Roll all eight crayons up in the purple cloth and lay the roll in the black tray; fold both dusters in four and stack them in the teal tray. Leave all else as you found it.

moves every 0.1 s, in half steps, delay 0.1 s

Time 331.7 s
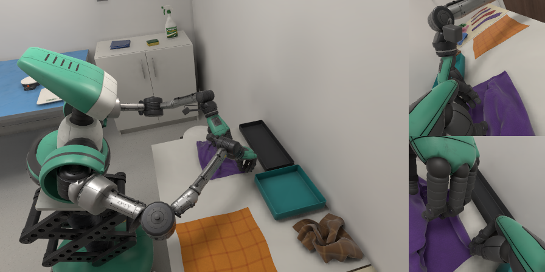C539 R528694438500600500570500571000t515543626i522550626m506549627r487547622l472549610e458662357 L503684460503600495456506589034t515478624i521429625m504429625r488428622l472426609e428670525

hold
hold
hold
L497506497
L494512499
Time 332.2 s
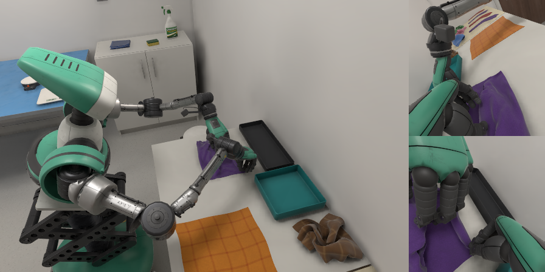C539 R528694438500600500570500571000t515543626i522550626m506549627r487547622l472549610e458662357 L502686460503600494457506590034t515478624i521429625m504429625r488428622l472426609e427672525

L496512499
L498506500
L500504500
L500504500
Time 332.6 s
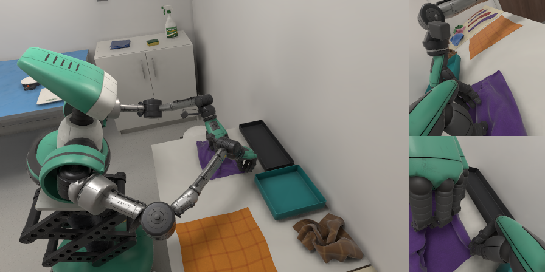C539 R528694438500600500570500571000t515543626i522550626m506549627r487547622l472549610e458662357 L501688459503600494457506590034t515478624i521429625m504429625r488428622l472426609e426673526

hold
hold
hold
hold
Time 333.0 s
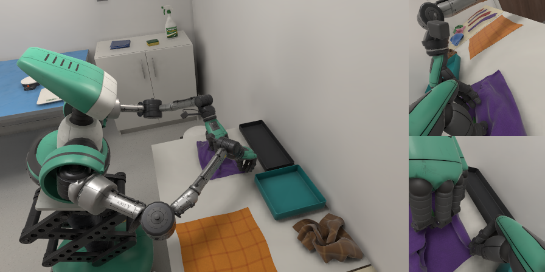C539 R528694438500600500570500571000t515543626i522550626m506549626r487547622l472549610e458662357 L501688459503600495457506590034t515477624i521429625m504429625r488428622l472426609e426674526

hold
L500504502496500499500
L500504502495500497500
L500504502
L500500502498500500500
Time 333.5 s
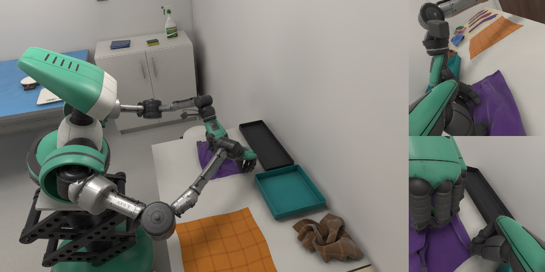C539 R528694438500600500570500571000t515543626i522550626m506549626r487547622l472549610e458662357 L501689459503600493457508590034t515477624i521429625m504429625r488428622l472426609e426675526

hold
hold
Lt500498500i500503500m500502500r500502500l500502500
Lt500494500i500502500r500506500l500506500
Lt501488498i500505499m500503499
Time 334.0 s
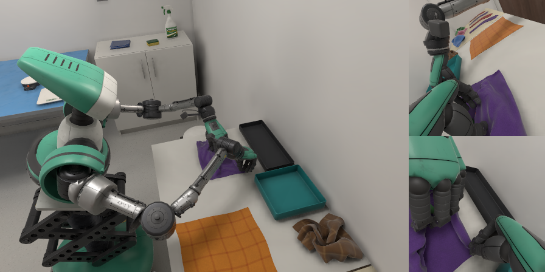C539 R528694438500600500570500571000t515543626i522550626m506549627r487547622l472549610e458662357 L501689460504600492457509590033t515477624i521429625m504429625r488429622l472427609e425675526

Lt501480495i500510498m500505499r500505500l500505500
Lt502476492i499514497m500508498r500503500l500503500
Lt501484494r500503500l500503500
Lt499513504i500496502m500500501r500499500l501500500
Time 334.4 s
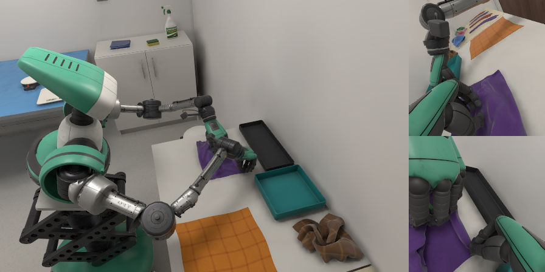C539 R528694438500600500570500571000t515543626i522550626m506549627r487547622l472549610e458662357 L501689460504600492457509590012t516462621i521437624m504434625r488435622l472433609e425675526

Lr500499500
Lt499514506i501497502m500500502r500501500l500501500
Lt500502501m500500501r500506500l500505500
Lt500491498i500505499m500503499l500506500
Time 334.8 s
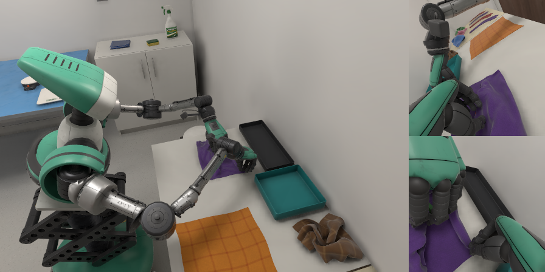C539 R528694438500600500570500571000t515543626i522550626m506549627r487547622l472549610e458662357 L501689460504600492457509590018t515469624i521436625m504436625r488436622l473434609e425675526

Lt500497499i500501499m500501499r500503500l500503500
Lt500492498i500505499m500503499r500503500l500503500
Lt500503502i500500501m500501501r500499500l500498500
Lt500498500i500501500m500501500r500502500l500501500
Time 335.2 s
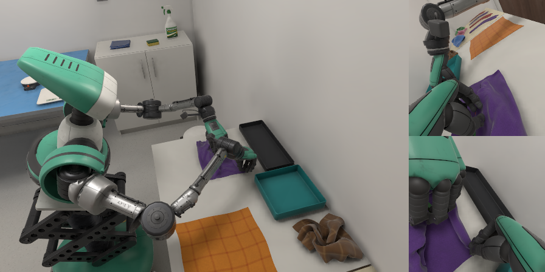C539 R528694438500600500570500571000t515543626i522550626m506549627r487547622l472549610e458662357 L501689460504600492457509590009t515463623i521440625m504438625r488441622l472439609e425675526

Lt501489496i499507498m500504499r500503500l500503500
Lt500499500i500502500m500503500r500503500l500503500
Lt499501502i500502501m500504501r500505500l500506500
Li500501501m500503501r500505500l500505500
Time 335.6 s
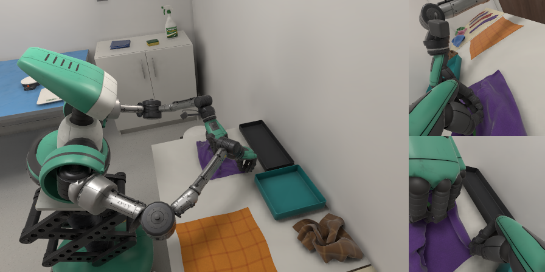C539 R528694438500600500570500571000t515543626i522550626m506549627r487547622l472549610e458662357 L501689460504600492457509590000t516457622i521444624m504442625r487444622l472442609e425675526

Lt500499501i500504500m500505500r500506500l500506500
Lt500495500i500505500m500506500r500506500l500506500
Lt500494500i500505500m500506500
Lt500495500i500505500m500506500
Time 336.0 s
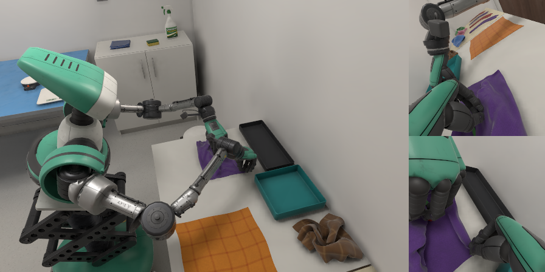C539 R528694438500600500570500571000t515543626i522550626m506549627r487547622l472549610e458662357 L501689460504600492457509590000t515459625i521447625m504447626r487450622l472448610e425675526

Lt500494499i500506498m500505499
Lt501491497i500507498m500503499l501500500
Lt502480493i499510496m501505497
Lt504470487i498514494m501507496
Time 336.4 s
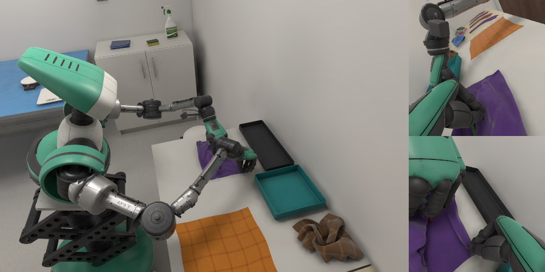C539 R528694438500600500570500571000t515543626i522550626m506549627r487547622l472549610e458662357 L501689460504600492457509590000t514459626i521450625m504451626r487453622l472451609e425675526

Lt504469485i498517492m501508495
Lt504471486
hold
hold
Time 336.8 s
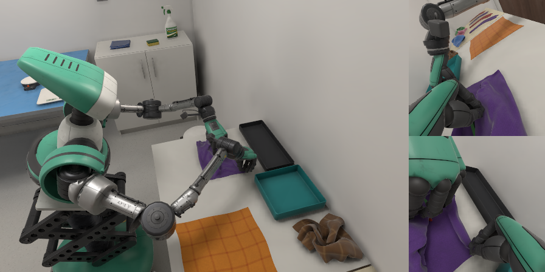C539 R528694438500600500570500571000t515543626i522550626m506549627r487547622l472549610e458662357 L501689460504600492457509590000t514454624i520448626m504451626r487453622l473451610e425675526

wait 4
L498492500
L496484499
L496480499
L498480500
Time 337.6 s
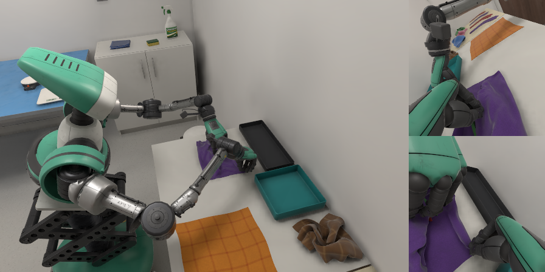C539 R528694438500600500570500571000t515543626i522550626m506549627r487547622l472549610e458662357 L501688459504600492457509590000t514454624i520448626m504451626r487453622l473451610e425674526

L496478499
L492476498t501503500i501501500m499498500r500496500l500496500
L490474498t501504500i502501500
L492474498
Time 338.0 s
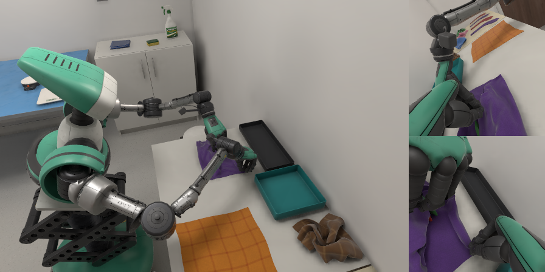C539 R528694438500600500570500571000t515543626i522550626m506549627r487547622l472549610e458662357 L500684459504600492457509590000t514454624i520448626m504451626r487453622l473451609e426673527

L496484499t500500499r500499500
L498494500t501497499i500502499
Lt501496499i499502499m500501500
Lt501496499i499502499
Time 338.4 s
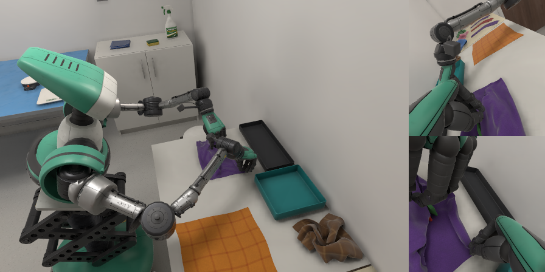C539 R528694438500600500570500571000t515543626i522550626m506549627r487547622l472549610e458662357 L499680459504600492457509590000t514458624i522448626m503449626r487449622l473447610e427671527

Lt501496499i499503499m500502499
Li500503499
Lm501501499
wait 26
Li500502499
hold
hold
R500500500 L500498508500490500500t500497498e495496513
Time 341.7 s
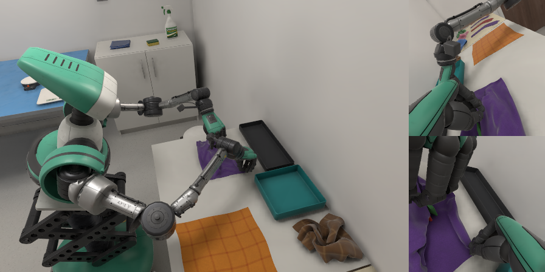C539 R528694438500600500570500571000t515543626i522550626m506549627r487547622l472549610e458662357 L499680459504600492457509590000t514457624i522448626m504449625r487449622l473447610e427671527

R502502500t503525489i498489495m499495496r500504500l500504500 L498498516502478500500t500501499i500499500m500499500r500497500l499497500
R504502501t501505496i499502499m498506498r500507499l499509500 L497498522502472500500t500509500i501493501m500492500r500491500l500494500
R502504500t500489499i499513501m499513500r499519502l500512500 L499500522501472502500t500514500i500487500m500488500r500489500l500492500
R502504500t500486499i499514500m500514500r500514501l500514500 L499500520503472503500t500513501i499489500m500489500r500491500l500490500
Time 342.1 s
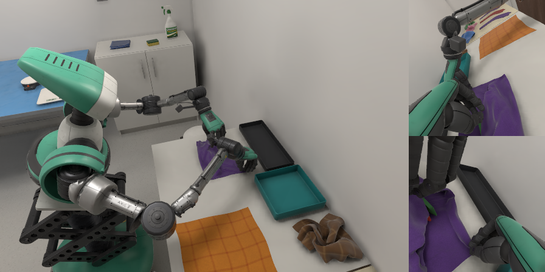C539 R528694438500600500570500571000t515543625i523553626m504553625r487552621l472555609e458662357 L499680463504600493443508582002t514461623i523444626m504445625r487443622l472443609e425671530

R504504501t500484500i498512499m500511500r500509500l501509500 L497500520504472501500r500494500l500493500
R509500504t500493500i499505499m500504499l501506500 L498500524502472500500m500497500l500495500
R517498506i499500500 L499500529501470502500t501500500
R521498507t500501500i500499500m500499500 L499500531501468502500i499500499
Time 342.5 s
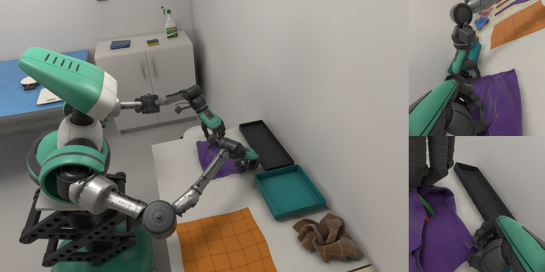C539 R530695439500600500570500571022t515528624i521566625m504565625r487564622l473566609e459662359 L499680468504600496426506567021t514472624i522435626m504436625r487436622l472434610e422672534

R521500507 L499502531501468502500
R521500507 L499504529501468502500
R519496507500502500500t500502500i500498500m500498500r500498500l500497500 L499504531502468500500
R507482506500506498500t500503500i500499500m500499500r500495500l500495500 L499504529502468500500
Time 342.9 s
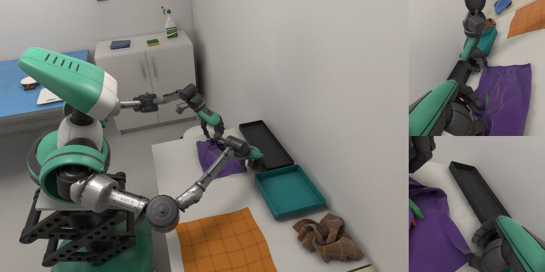C539 R535695440500600500570500571020t515529624i521565625m504564625r487564622l473567609e460662363 L499681475503600498412504547021t515471624i521435625m504436625r487435622l472434610e420672537

R495466505500512498500t501512497i500495499m500497499l500495500e503482497 L499502531501468502500
R488460505500514500500t500501500i501500500m499500500r500499500l500499500e503478495 L499502529500468502500
R481462504500514500500t501508498i500496499m500497499r500498500l500497500 L499502529501470502500
R447474500500518500500t499496502i500500501m500499501r500502500l500502500 L499504520501478502500
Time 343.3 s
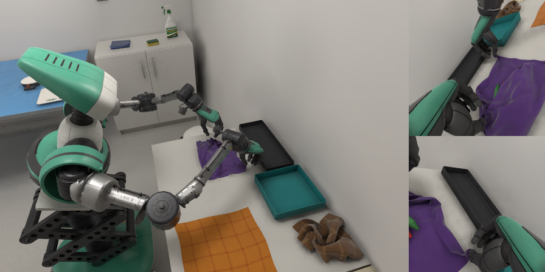C539 R534689441500600500575500566010t516537623i521561625m504562625r487560622l473562610e461659364 L499681480503600499404503527021t515471624i521435625m504436625r487435622l472434610e418672539

R413482496500522500500t500503500i500498500m500499500r500498500l500498500 L500504510502486500500e497494503
R397490494500524500500t501510496i500494498m500497499r500497500l500497500 L499506506502488500500
R399492495500524502500t500497500i500501500m500501500r500501500l500501500 L501504506500488500500
R421502496500516502500m500501501 L501508506500488502500
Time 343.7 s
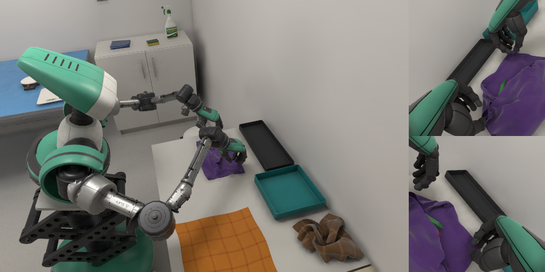C539 R516685441501600501586499551002t516542622i521557624m504560624r487558622l473560610e458658355 L499683484502600500401502513021t515471624i521435625m504436625r487435622l472434610e417671540

R449510496 L503506507500490502500
R476514498 L501506504500490500500
R492512498 L501506506502490500500
R498510500 L499510504502492500500
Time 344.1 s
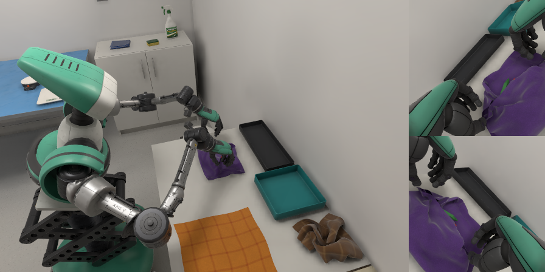C539 R506687440501600500588499547014t515533624i521561625m504562626r487561622l473563610e455659350 L499684485501600500400501505021t515471624i521435625m504436625r487435622l472434610e417672540

R500508500 L500514500
R500506500 L500518500
L500516502
L498508500
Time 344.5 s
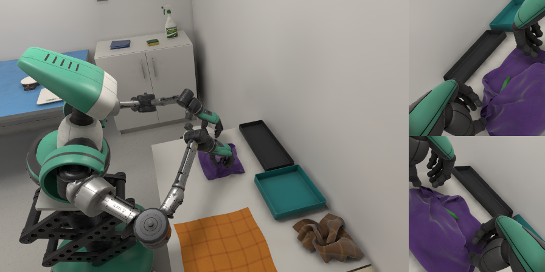C539 R506689440500600500588500547014t515533624i521561625m504562626r487561622l473563610e455660350 L499688486501600500400501502021t515471624i521435625m504436625r487435622l472434610e416673539

hold
hold
L500500500
R500500502
R499508504 L495504495
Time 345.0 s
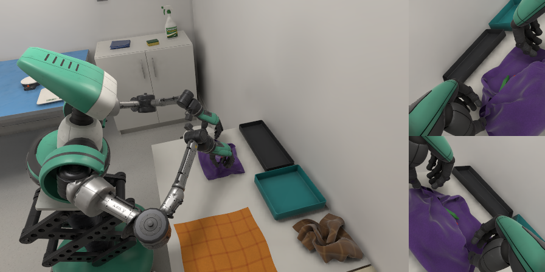C539 R506689440500600500588500547014t515533624i521561625m504562626r487561622l473563610e455660350 L499688486501600500400501502021t515471624i521435625m504436625r487435622l472434610e416674540

R501516504 L492510492
R501518502 L494512492
R500516500 L499510498
R498514500 L500510500
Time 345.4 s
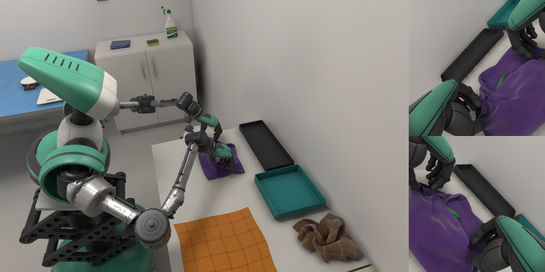C539 R506692441500600500588500547014t515533624i521561625m504562626r487561622l473563610e455661351 L498690484501600500400501502021t515471624i521435625m504436625r487435622l472434610e415675539

R498512500 L500508500
Rt500499501 L500506500
Rt500498501 L500502500
hold
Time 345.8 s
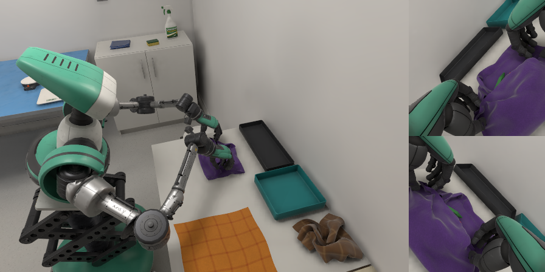C539 R506693441501600501588499547012t515534624i521561625m504562626r487561622l473563610e455662351 L498692484501600500400501502021t515471624i521435625m504436625r487435622l472434610e415675539

Rt500500501i500498500m500498500r500499500l500499500 Lt500498500i500501500m500503500r500503500l500504500
Rt500502500i500499500m500498499r500495500l500495500 Lt500496500i500503500m500504500r500504500
Rt501511497i500495498m500496498 Lr500503500
R500512498t502519493i499491497m500494498r500495499l500495500 Li500503500
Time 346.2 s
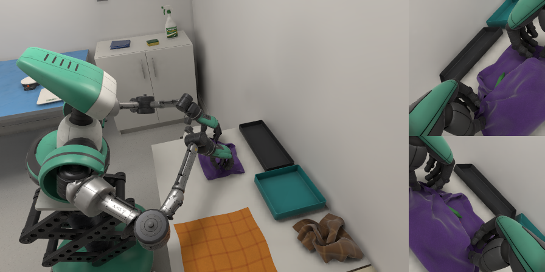C539 R506692441500600500588499547010t515535624i521560625m504560625r487559622l473560610e455662351 L498692484501600500400501502016t515468624i521437625m504439625r487438622l472437610e415676539

Rt501515494 Lt501492498i500504499m500503499r500504500l500504500
Rt500506498i500496499m500498500 Lt502482494i500509498m500506498r500505500
Rt500501500r500499500l500499500 Lt502478491i500510496m500507497l500504500
Rt500498502i500498500l500499500 Lt501486495i500507498r500503500
